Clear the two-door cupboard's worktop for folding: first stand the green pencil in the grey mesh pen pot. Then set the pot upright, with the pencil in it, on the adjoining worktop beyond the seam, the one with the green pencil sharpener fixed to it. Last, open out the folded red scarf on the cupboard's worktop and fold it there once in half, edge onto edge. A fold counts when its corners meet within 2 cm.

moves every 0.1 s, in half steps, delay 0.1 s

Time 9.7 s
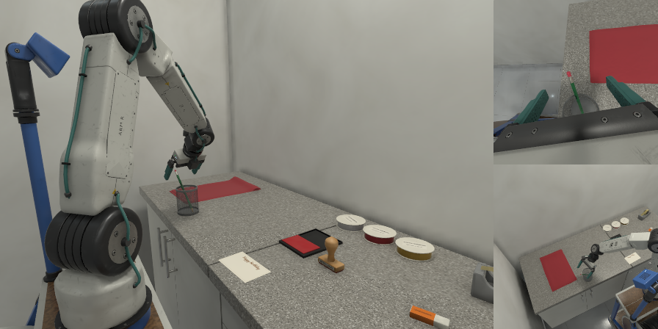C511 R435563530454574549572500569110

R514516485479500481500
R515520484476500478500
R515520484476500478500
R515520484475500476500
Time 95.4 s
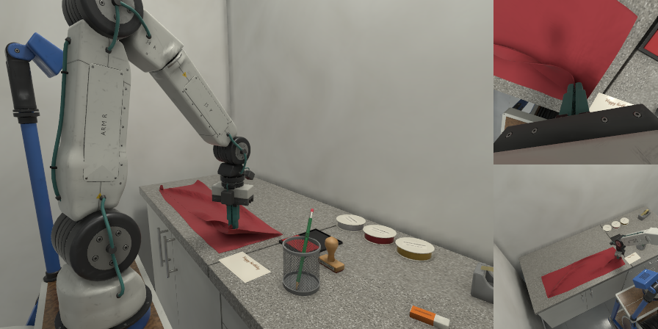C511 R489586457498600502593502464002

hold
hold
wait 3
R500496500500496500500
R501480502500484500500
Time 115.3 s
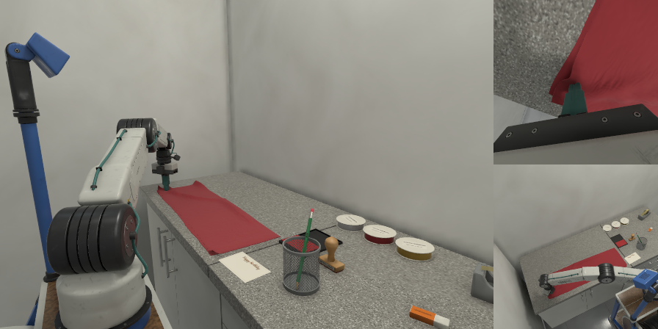C511 R401596593500600500595500469000

R473500507
R476500508
R476500508
R478502507
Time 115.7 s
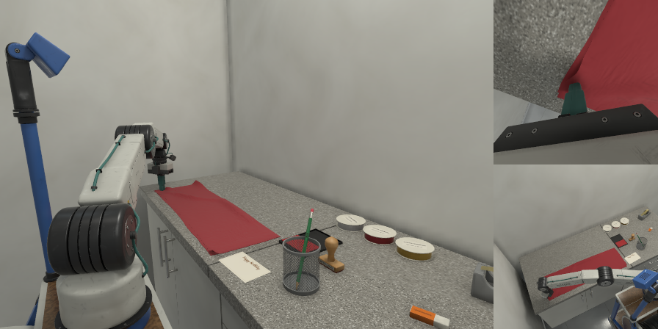C511 R396597595501600500595499469000

R485502504
R494504502
hold
hold
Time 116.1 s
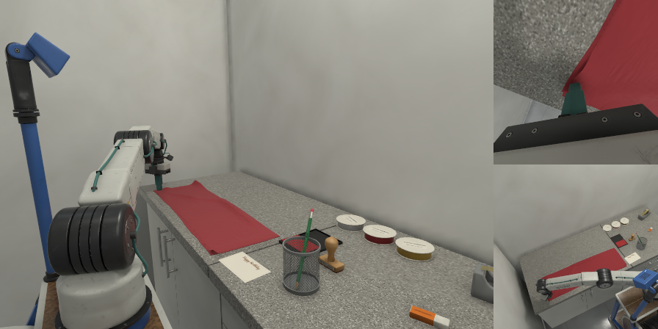C511 R392597596501600500595499469000

hold
R502480499501500502540
R506460498
R521448492
R534456485
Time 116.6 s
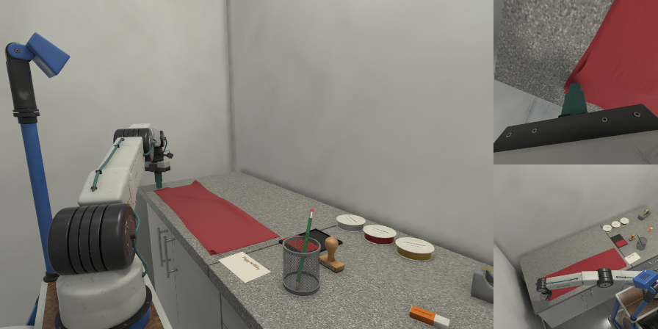C511 R393592596500600501595500469000

R525468487
hold
R502500499
hold
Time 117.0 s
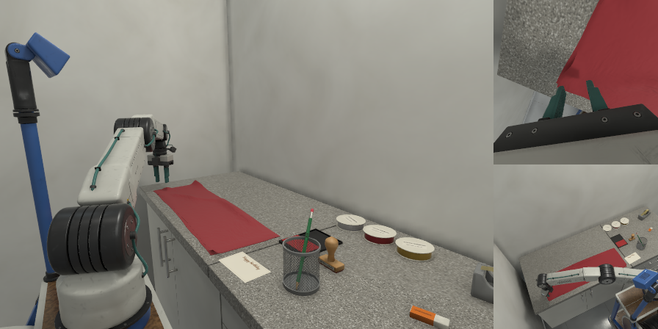C511 R397586593500600500595500469040

hold
hold
R521500467
R543500431500502500500
R555494412
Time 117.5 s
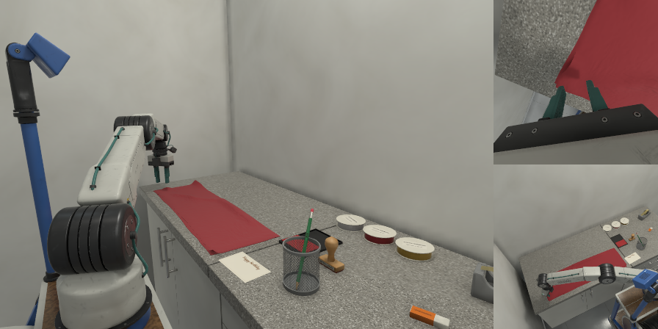C511 R399587591500600500595500469040

R553500411499502498500
R554498408
R553500411498502501500
R555500410498502501500
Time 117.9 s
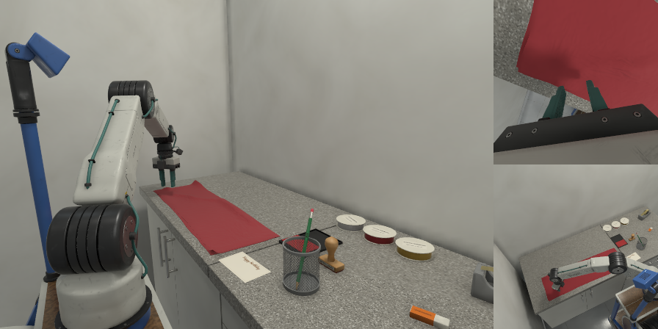C511 R411586571500600501595500468040

R555500410
R553498411499502498500
R556500411
R555500410500502500500
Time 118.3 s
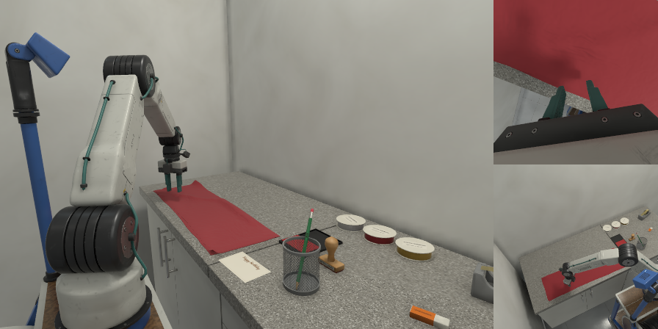C511 R423586552500600501594500466040

R553498411500502500500
R553498411
R555500412497502500500
R556500411497504500500
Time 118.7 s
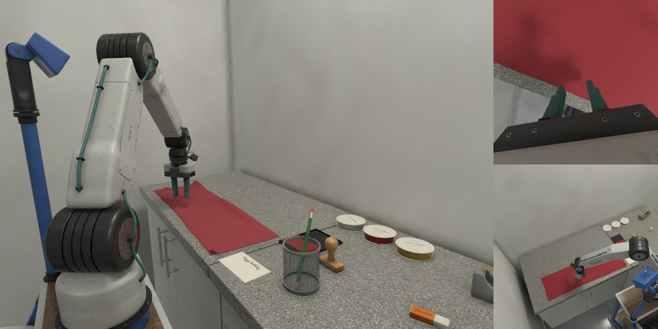C511 R435586532500600501594500465040

R556500411
R553498411500502500500
R553500411
R555500412499502498500
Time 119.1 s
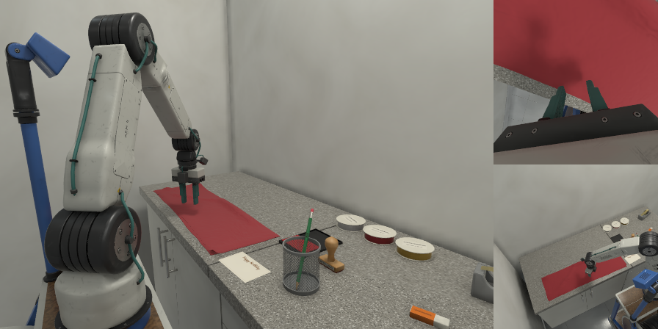C511 R447586512500600501593501463040

R556500411
R555498410499502498500
R555498410
R555500412500502500500
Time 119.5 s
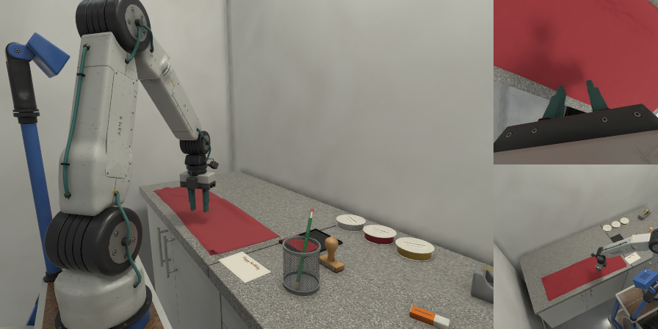C511 R460586492500600501592500462040

R555500412
R556500411499502498500
R556500411
R555500412497502500500
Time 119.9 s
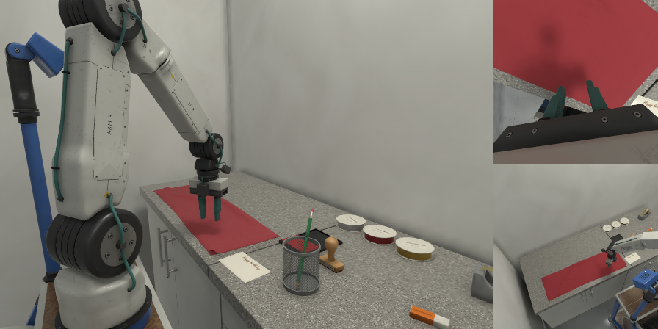C511 R470586475500600501592501461040

R553498414
R536498441499502498500
R513500478
hold
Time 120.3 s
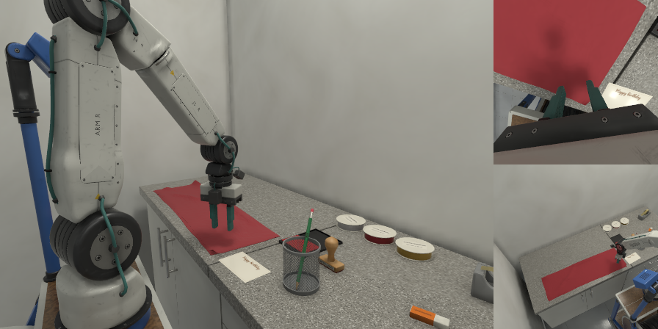C511 R482586455500600500591500459040

hold
R501498502500500500500
hold
R500502497496498501460
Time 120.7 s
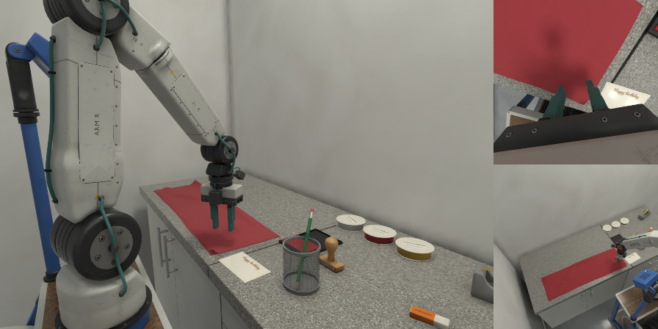C511 R482586455500600500591500459040

R496508491485492506500
R494514485474486509500
R493520480471484511500
R493524478474488509500
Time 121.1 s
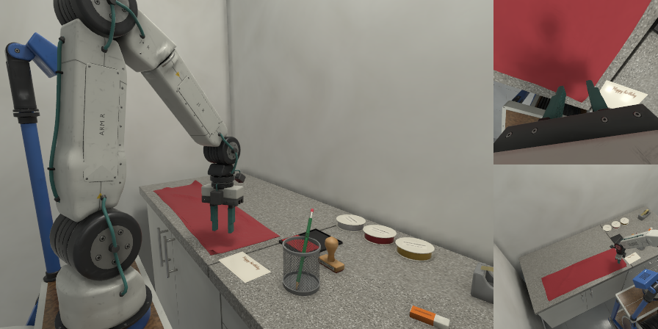C511 R482588453497599490594499465040

R495532479486494505500
R492532479494498502500
R491524474
R491512472
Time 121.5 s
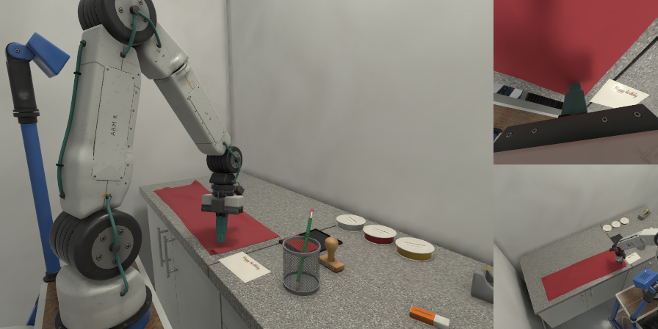C511 R480594448493597477595500470000

R491504472
R491500474
R493500473
R494500475
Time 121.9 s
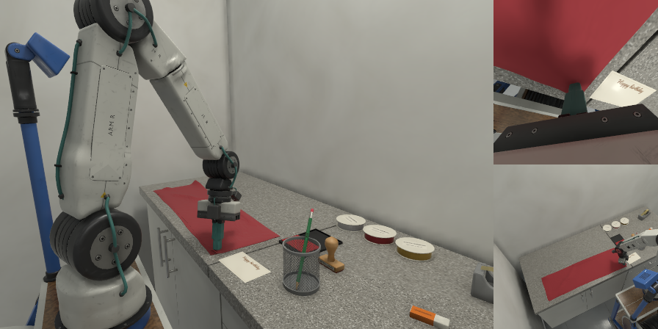C511 R478596442493597477595500470000

R492500476
R492502476
R493502478
R494500482
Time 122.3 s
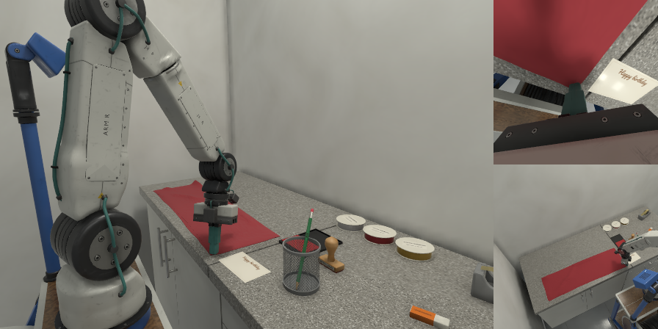C511 R477596437493597477595500470000

R497500490
hold
hold
R501472504503500500540
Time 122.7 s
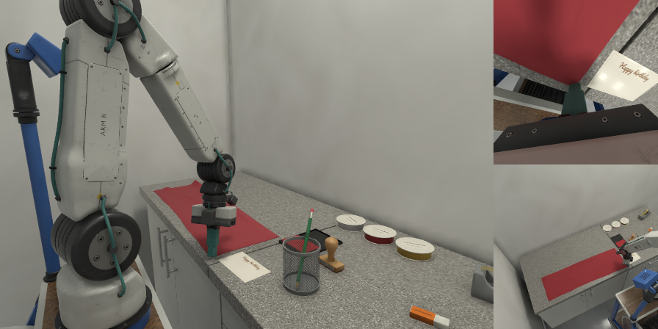C511 R476596434493597477595500470000

R504448515506502498540
R513450545514508495540
R525466574521512492540
R527476584527514490540
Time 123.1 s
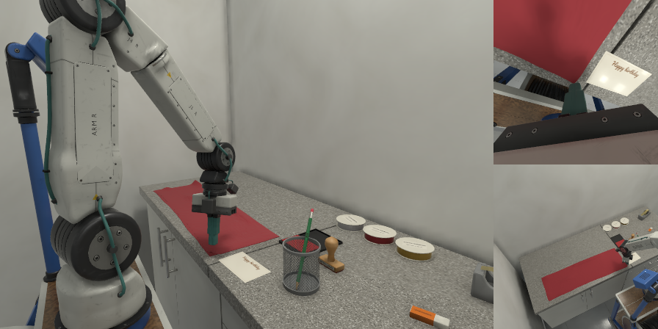C511 R477588439494598482595500468000

R525480581527514490529
R516486553518508494500
hold
hold
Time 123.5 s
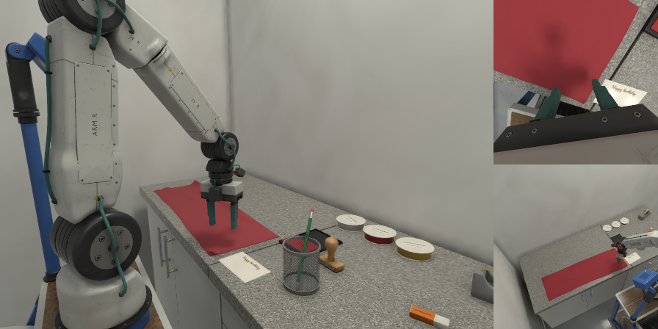C511 R482584455500600500591500459060

hold
R470472507500500500540
R440444517500500500540
R428432521500500500520
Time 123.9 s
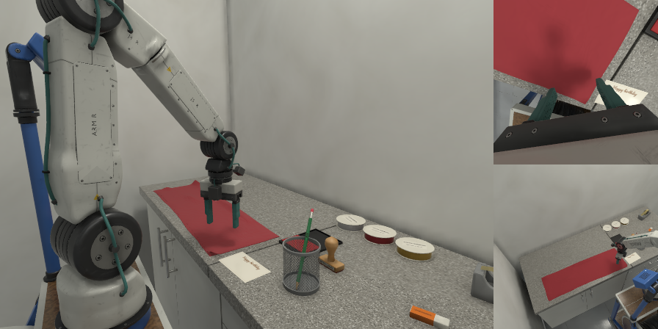C511 R480582456500600500591500459090

R428436521
R429434518
R430434520
R431434521
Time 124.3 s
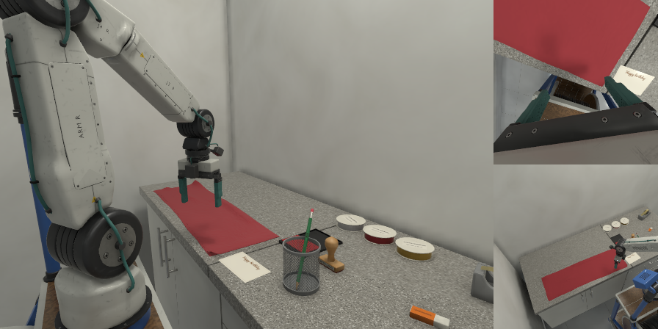C511 R464567460501600500591500459110

R428434521
R428434521
R428434521
R428434521
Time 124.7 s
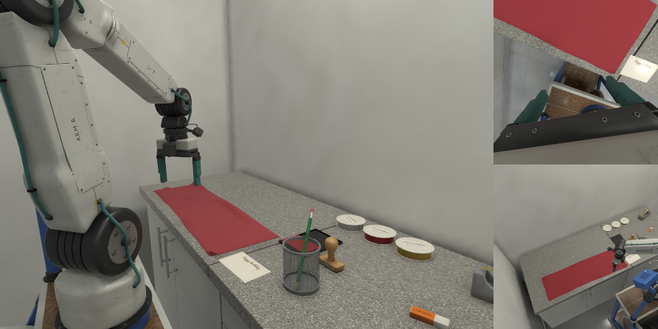C511 R449552465501600500591500459110

R434440519
R458462511
hold
hold
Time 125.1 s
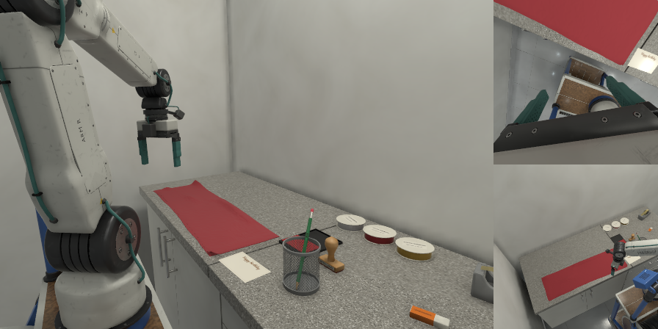C511 R436540468500600500591500459110

hold
hold
hold
hold
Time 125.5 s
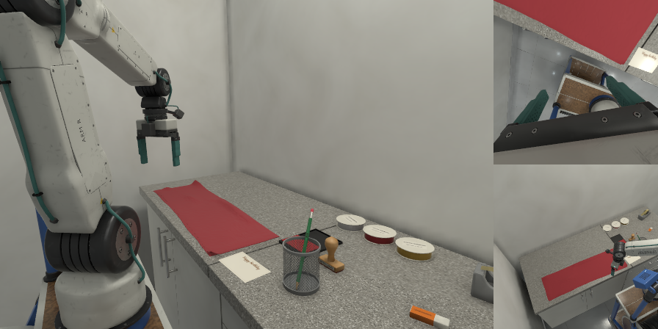C511 R436540468500600500591500459110

hold
hold
hold
hold
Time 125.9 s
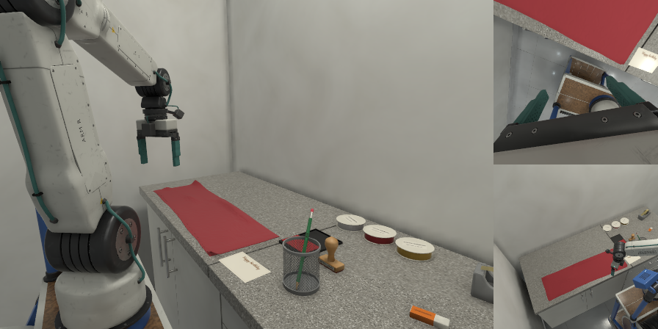C511 R436540468500600500591500459110

hold
hold
hold
hold
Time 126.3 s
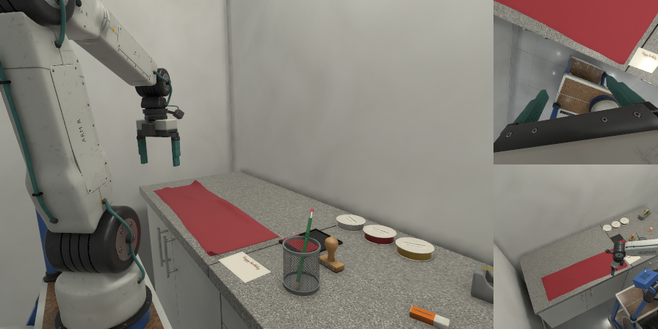C511 R436540468500600500591500459110

done
